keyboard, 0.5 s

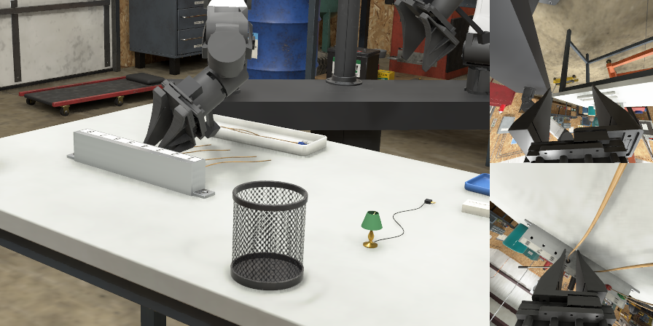R -138 372 1225, -70 55 -45, 71 47 -53, 20. L 359 279 1645, -61 78 -11, 33 13 -93, 75. Camera 389, 1 30 96, 100 -3 0

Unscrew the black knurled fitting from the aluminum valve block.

R> d1 f1 w2 k23 l30
